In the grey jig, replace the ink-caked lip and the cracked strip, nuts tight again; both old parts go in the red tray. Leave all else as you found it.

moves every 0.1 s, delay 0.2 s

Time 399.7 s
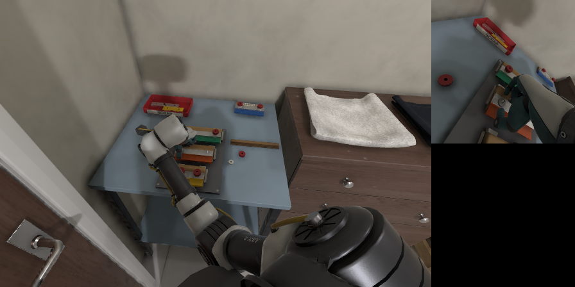C545 R474640383500600500510500599019t517523606i517571607m507543574r490540565l478540558e508622294 E461544

R534483494l500500501
R546488492l500499501
R554492492
R557497491
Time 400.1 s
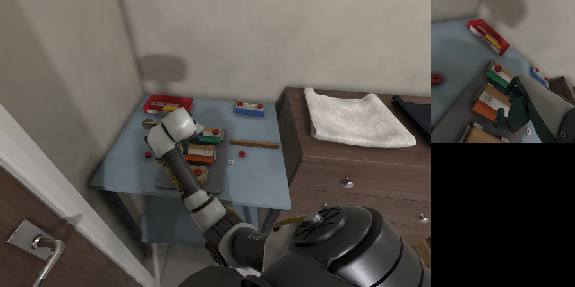C545 R483632382500600500510500599019t517523606i517571607m507544574r490540566l479540559e514623296 E461544

R556501491
R551506492
R543510493
R529515494
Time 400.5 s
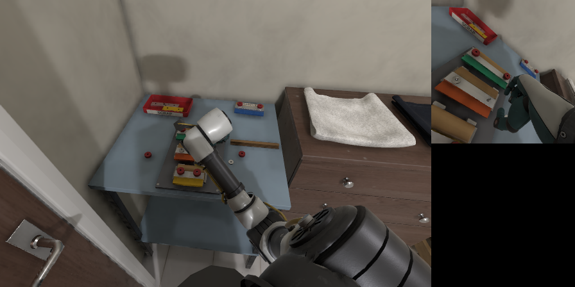C545 R506632379500600500510500599019t517523606i517571607m507544574r490540566l479539560e544625298 E461544

R516518496
R506516498
R501511499
R499505500
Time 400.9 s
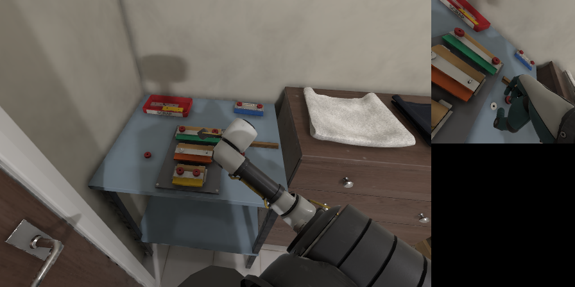C545 R519638376500600500510500599019t517523606i517571607m507544574r490540566l479539560e569618297 E461544

R499501500
hold
hold
hold
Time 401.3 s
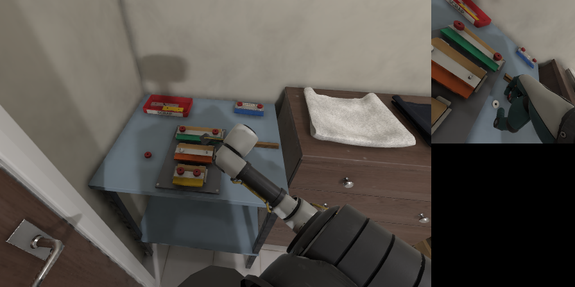C545 R520642376500600500510500599019t517523606i517571607m507544574r490540566l479539560e570618295 E461544

hold
hold
R498499500
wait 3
R499501499
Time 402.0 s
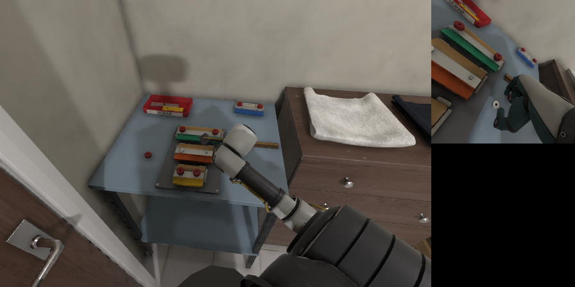C545 R520642377500600500510500599019t517523606i517571607m507544574r490540566l479539560e569619295 E461544

R499506499
R499511500
R498514500
R498514499
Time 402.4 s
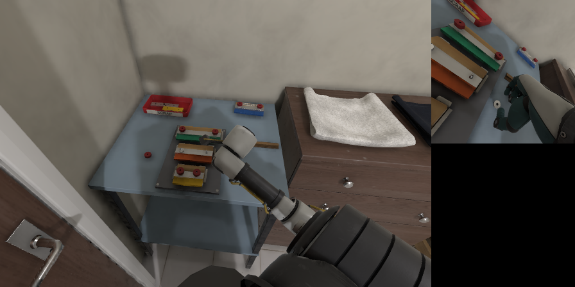C545 R520644377500600500510500599019t517523606i517571607m507544574r490540566l479539560e568619294 E461544

R499511499
R499506499
R499503499
hold
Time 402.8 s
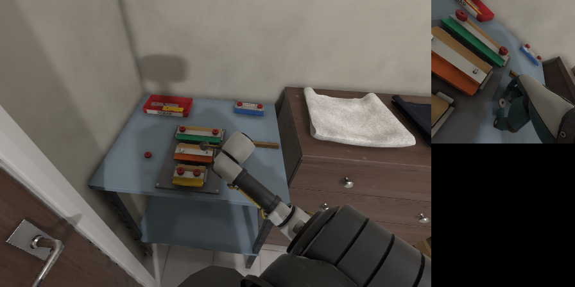C545 R520650377500600500510500599019t517523606i517571607m507544574r490540566l479539560e566621291 E461544

hold
Rt500505500i500495500
hold
Ri500495500
Ri501495500
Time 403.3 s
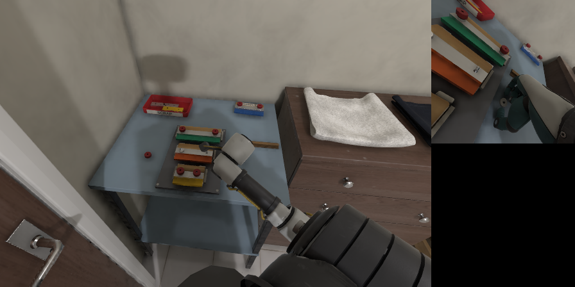C545 R520650377500600500510500599018t517524606i517569607m507544574r490540566l479539560e566622291 E461544

Rt501501500i501495500
Rt501502500i501495500
Rt500503500i500495500
Rt500504500i500495500
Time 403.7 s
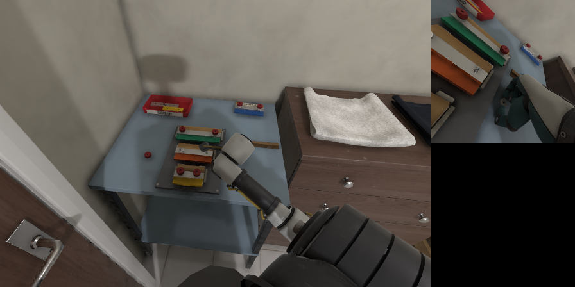C545 R520650377500600500510500599010t517528606i518563607m507544574r490540566l479539560e566622291 E461544

Rt500501500i499500500
Rt500502498i500498498m500500499r500500499l500500499
Rt500504497i501496497m500500497r500500497l501500497
Ri501495497
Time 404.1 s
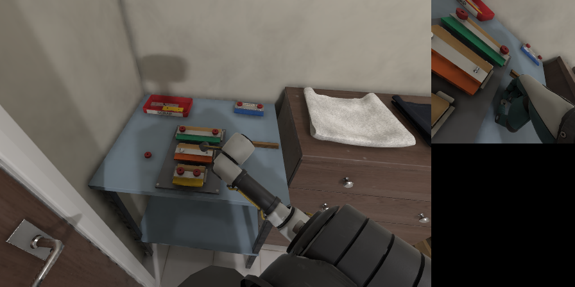C545 R520650377500600500510500599007t518530607i518559608m507544574r490540566l479539560e566622291 E461544

Rt500505498i501493497m500500497r500500497l501501497
Rm500500497r500500497
Rm500500497r500500497l500500498
Rm500500497r500500497l500500498
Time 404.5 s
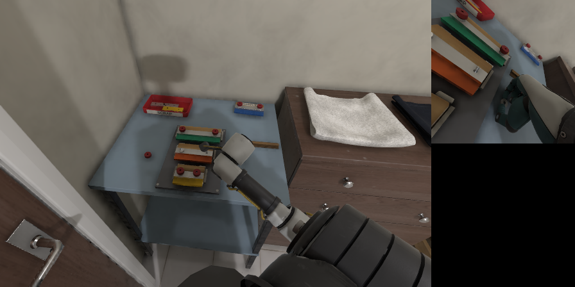C545 R520650377500600500510500599006t518531607i518560608m507544571r490540563l479539556e566622291 E461544

hold
Rm500500497r500501497l500501498
R499498500
R499496500m500500497l500501498
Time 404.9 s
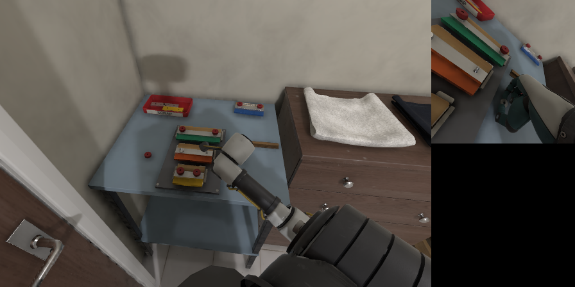C545 R520650377500600500510500599006t518531607i518560608m507544567r490540559l479540554e566622291 E461544

R499491499m500501498r499501499
R500486499
R500480499
R498474500m500501499r500501499l500501499
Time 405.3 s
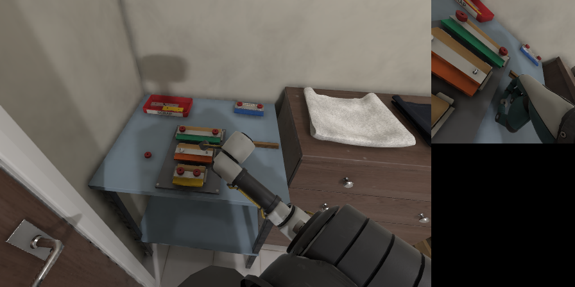C545 R520648377500600500510500599006t518531607i518560608m507544564r490541557l478541551e566621291 E461544

R493472500
R487474501
R476480504
R466488506
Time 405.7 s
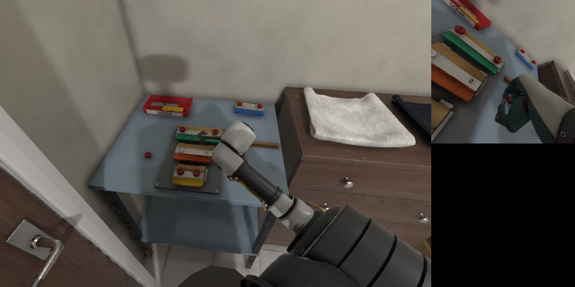C545 R518638377500600500510500599007t518531607i518560608m507545563r490542556l478542551e567619296 E461544

R460495506
R460498505
R470500504
R481500502
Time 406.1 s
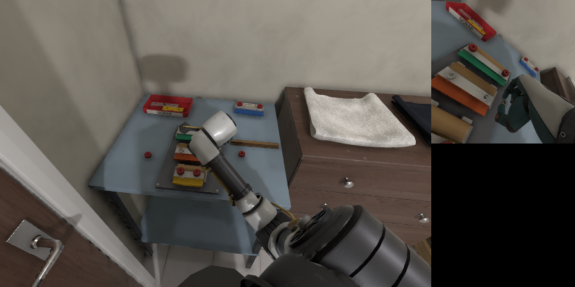C545 R504634379500600500510500599007t518531607i518560608m507546563r490542556l478542551e544625298 E461544

R492500500
R498499499
hold
hold
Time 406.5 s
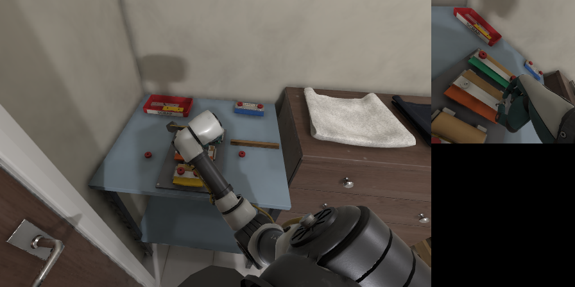C545 R497635381500600500510500599007t518531607i518560608m507546563r490542556l478542551e531626297 E461544

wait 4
R501498498
hold
hold
hold
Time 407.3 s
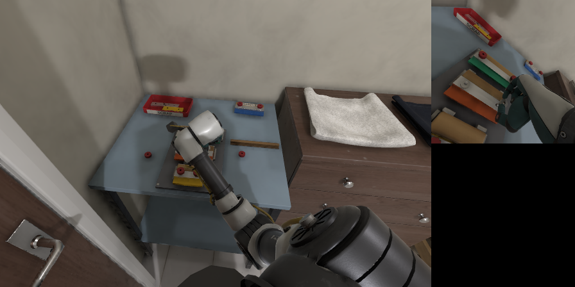C545 R497635380500600500510500599007t518531607i518560608m507546563r490542556l478542551e531626297 E461544

R499499499
R498501499
R497502499
R497503499
R498505499
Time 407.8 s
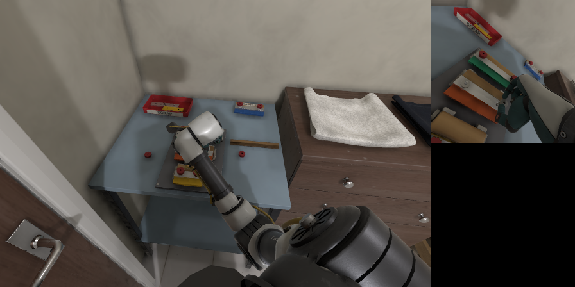C545 R497635380500600500510500599007t518531607i518560608m507546563r490542556l478542551e531626296 E461544

R499506499
R500507499
R500507499t499503498i501495498r500501500
R500505499t500501499i501498499r500501500
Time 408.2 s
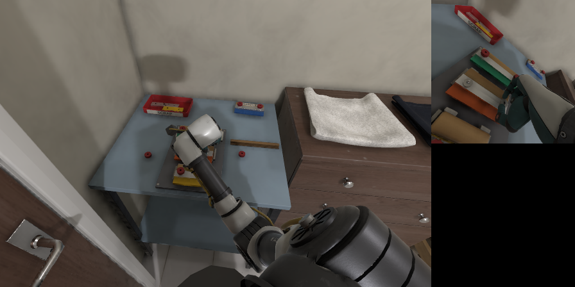C545 R496638381500600500510500599007t518531607i518560608m507546563r490542556l478542551e531626295 E461544

R500503499t500499500i500501500r500499500
Rt500496501i499503500r500499500
Rt500494501i499506500
Rt499493499i499510499m500499505r500499504l500498504
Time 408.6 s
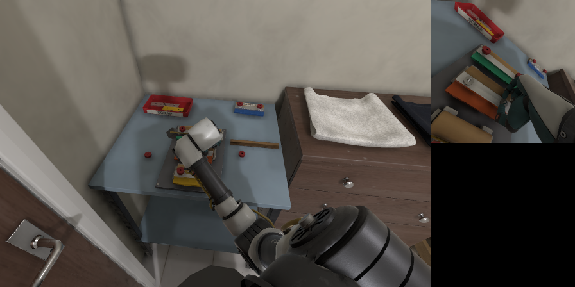C545 R496641381500600500510500599008t518531607i518561608m507546563r490542556l478542551e531627294 E461544

Rt499495499i499507499m500498507l500499503
Rt499498499m500498507r500499507l501498505
Rm500500506l501499502
Rm500500504r500500504l500500502
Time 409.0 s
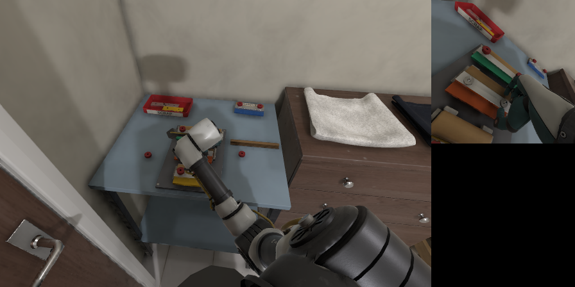C545 R496641381500600500510500599019t517523607i517570607m507544568r490541560l478541554e531627294 E461544

R499495499m499500503r500500502l500500502
R499491499r500500502
R499486499m500500501l500500502
R500482499l500500502
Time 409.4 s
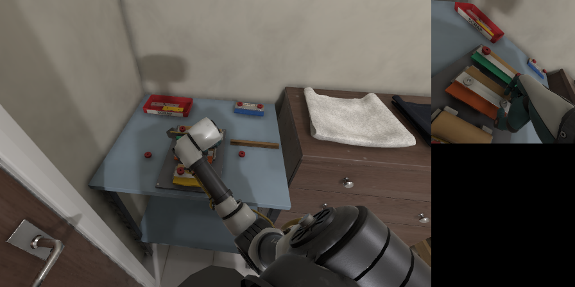C545 R496640381500600500510500599019t517523607i517570607m506543574r490540565l478540557e531627294 E461544

R500484498
R500489498
R500493499l501499501
hold
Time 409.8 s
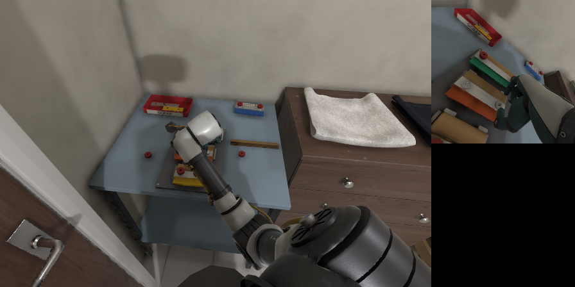C545 R496634381500600500510500599019t517523607i517570607m506543574r490540566l478540559e530626297 E461544

hold
hold
R499499498
hold
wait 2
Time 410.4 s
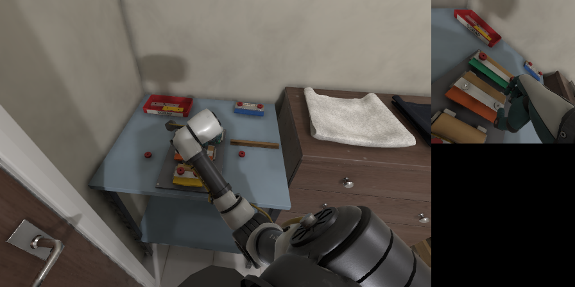C545 R496633381500600500510500599019t517523607i517570607m506543574r490540566l479539560e530625297 E461544

Rt500500501i500501502m500500501
Rt501495509i500508511m499501512
R500498499t501483516i501521517m498511532
Rt500472515i505529513m499540546
Rt498473507i506521505m501559535
Rt498482500i505509500m502549515
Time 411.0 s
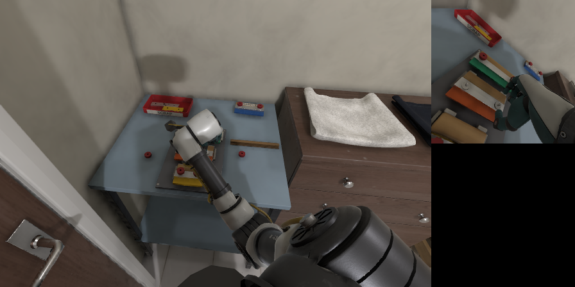C545 R496634381500600500510500599032t518516616i517581620m505545590r490540566l479539560e530626297 E461544

Ri503505499m502526502
Rt499497499
hold
hold
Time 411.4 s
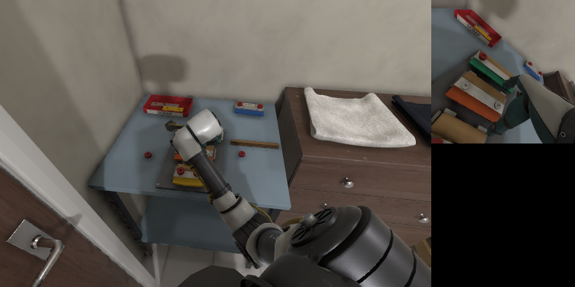C545 R496634381500600500510500599096t516489623i523603625m506604625r490540566l479539560e530626297 E461544

R497496499
R492493499500498500500t500510502i500492502m500494500
R481491499500494500500t500517502i500485502m500488500
R470489500500491500500t500515501i500486501m500488500
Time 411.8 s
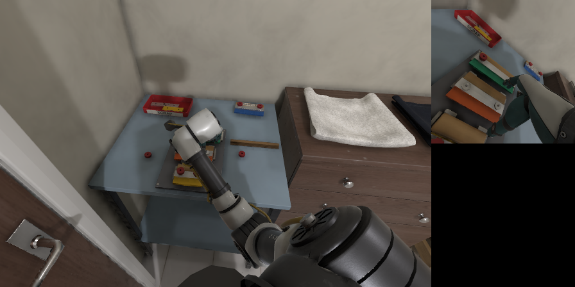C545 R495633381500600500510500600096t515488623i524606624m507606625r490540566l479539560e529625297 E461544

R458490501500488500500t500511500i500491499m500488500
R450491501501485500500t500510500i500492499m500488500
R448494501501483500500t500513500i500490500m500488500
R447496501500483500500t500512500i500488500m500488500
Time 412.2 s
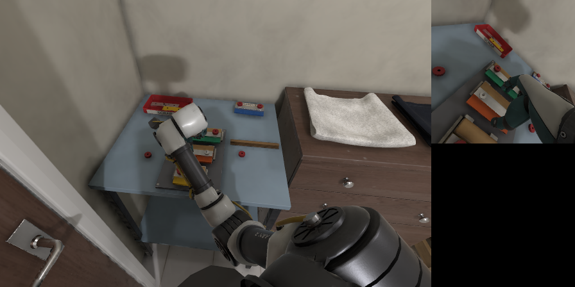C545 R481629381500600500495500600068t515507625i524588625m507590625r490540566l479539560e518623298 E461544

R448499501500484501500t500499500i500496500m500495500
R448502500500484501500t500503499i500498499m500497499r500500499l500500499
R451506500501484501500t500502500i500495500m500495500r500499500l500501500
R456509500501486501500i500495500r500500501
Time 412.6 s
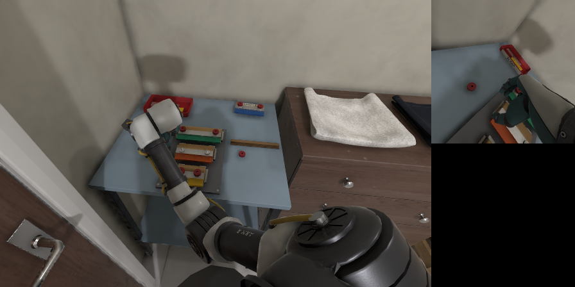C545 R459629382500600500470500595048t515516625i524578625m507578626r490540566l479539560e502618298 E461544

R467512500500490500500t500503500i500496500r500500501
R479514500500494500500t500505499m500498499r500500499l500500499
R490513499t500500499i500501500m500499500r500500499l500499500
R498509498501499501500t500499500i500499500
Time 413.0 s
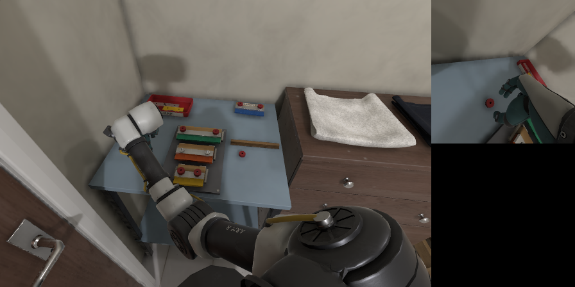C545 R442634383501600500453501588038t515520625i524573625m507573625r490540566l479540560e493612298 E461544

R501504498t500499500r500500501
Ri500499500
hold
hold
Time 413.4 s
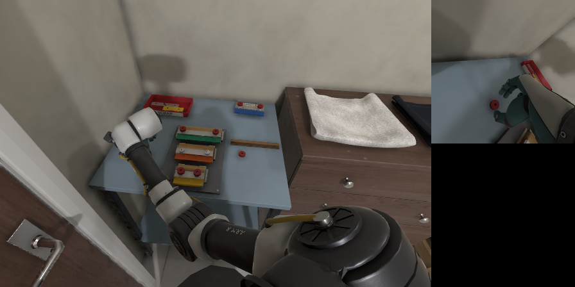C545 R440638383500600500452500588037t515520624i524572625m507573625r490540566l479539560e493613297 E461544

hold
R499501499
R499505499
R499510499
R500513499
R500512499
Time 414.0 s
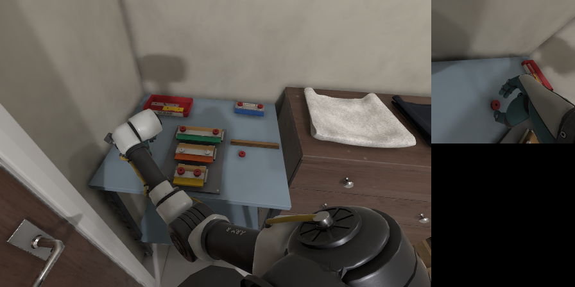C545 R440640383500600500452500588037t515521624i524572625m507572625r490540566l479539560e493613297 E461544

R500510499t500505501i500495501m500494500
R500506499500500500500t500511501i500489501m500488500
R500503498t500511500i500489500
Rt500506499
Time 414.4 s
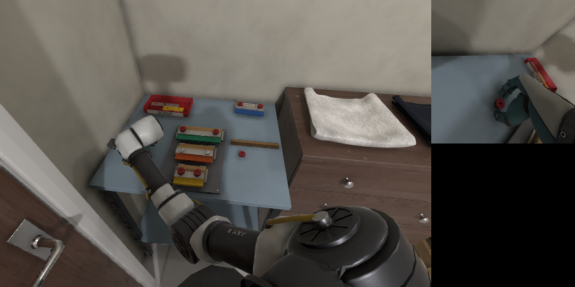C545 R440645383500600500452500588031t515523625i524570626m507569626r490540566l479539560e494614297 E461544

Rt500504499m500498499
Rt501512496i499493497m499495497r500500498l500501498
Rt502520494i498490497m499492496r500500497l501500497
Rt502521493i498490497m499491496r500500497l501500497
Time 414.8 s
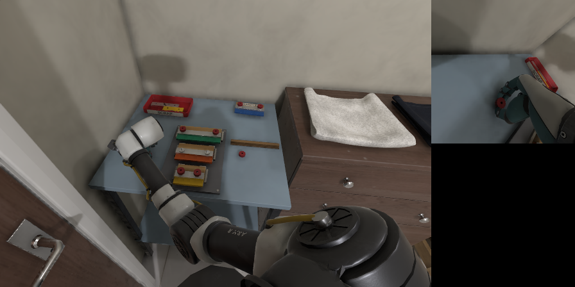C545 R440646383500600500452500588020t515528625i524563626m507563626r490540566l479539560e494614296 E461544

Ri498489497r500500497l501501497
Rr500500497l501500497
R500496499m500491496r500500497l500500498
R500493499r500500497l500500498
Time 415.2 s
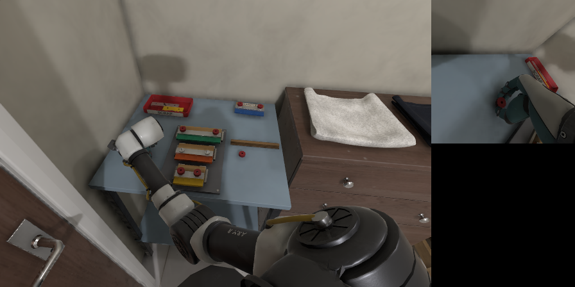C545 R440646383500600500452500588017t515530624i524562626m506562625r490540562l479540556e494614296 E461544

R500487499
R500481499r500501497l500501498
R500474499
R501470499500498500500
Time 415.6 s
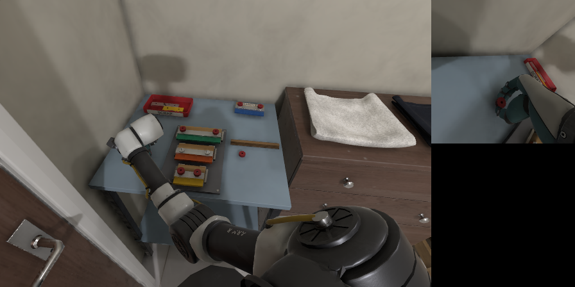C545 R440643383500600500452500588017t515530624i524562626m506562625r491540559l479540553e494614297 E461544

R505471499500492500500r499501499l500501499
R511475499500485499500
R518484499500475499500
R524489499500466500500r500502499l500501499
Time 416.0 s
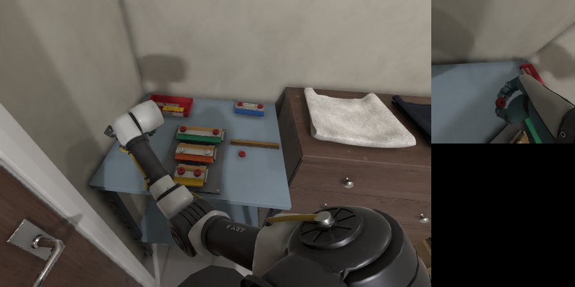C545 R442632383500600500445500583017t515530624i524562626m506562625r490541557l479541552e494612299 E461544

R528493499499461500500
R529495499499459500500
R529497499499457501500
R529498498499457501500
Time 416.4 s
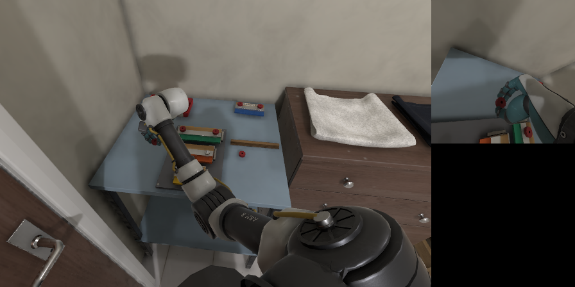C545 R452628383501600500411501546017t515530624i524562626m506562625r490543556l478542551e505612309 E461544

R530500498500458500500
R529501499500459500500
R527502499499462500500
R522502499499468501500
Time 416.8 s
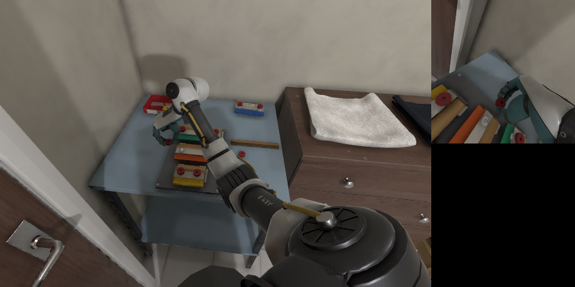C545 R464628383501600501401501485017t515530624i524562626m506562625r490543556l478542551e519607321 E461544

R515502498500477501500
R509501498500486500500
R504500498
hold
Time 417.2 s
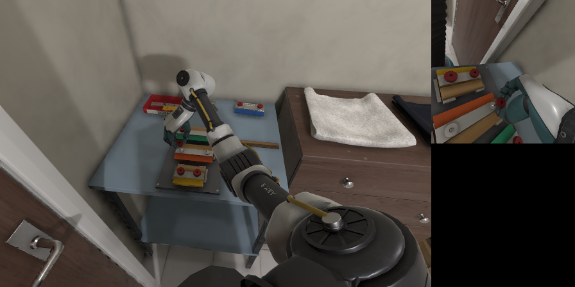C545 R473630383499600500416500446017t515530624i524562626m506562625r490543556l478542551e521600327 E461544

R501499499500500499500t501519494i498488496m500491497
R500498499
R500498498500500500500
R500498498
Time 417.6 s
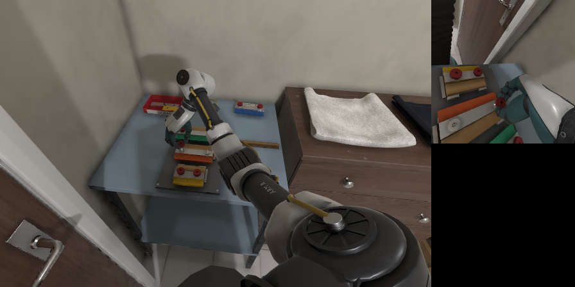C545 R473630383500600500418500443018t515530624i524562626m506562625r490543556l478542551e520599328 E461544

hold
hold
R499501499
R499503498
R499505498
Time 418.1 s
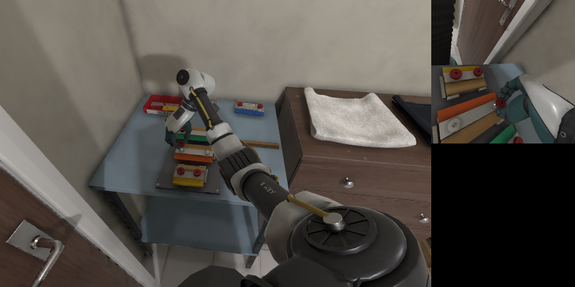C545 R473630383500600500418500443018t514530624i524562626m506562625r490543556l478542551e520599328 E461544

R500506498
R500506498
R500504498
R500503498
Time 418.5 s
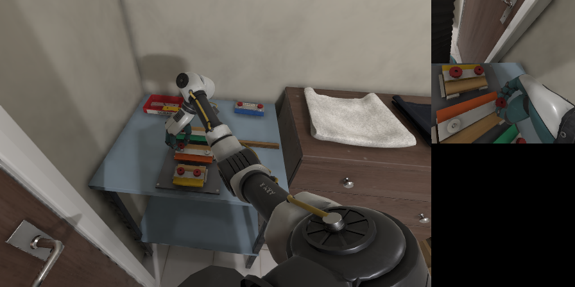C545 R473633383500600500418500443018t514530624i524562626m506562625r490543556l478542551e520599328 E461544

R500501499
hold
R499499499
hold
